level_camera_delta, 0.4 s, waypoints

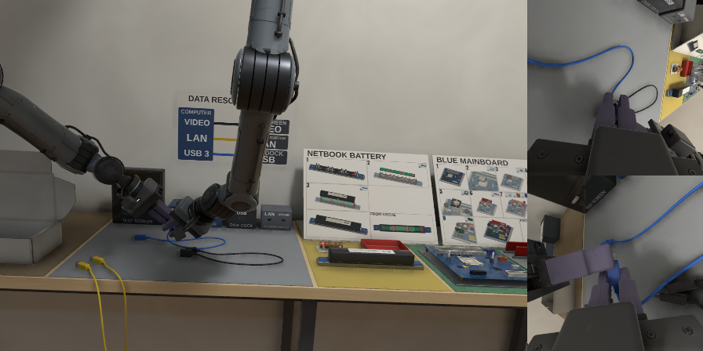R -225 342 945, -66 53 53, 70 70 17, 15. L -232 329 976, 69 67 26, 71 -69 -12, 8. Base. Camera 411, 1 19 98, 100 -5 0

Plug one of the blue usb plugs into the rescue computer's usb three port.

R499500501500500500485 L500500500500500500514 B500500500
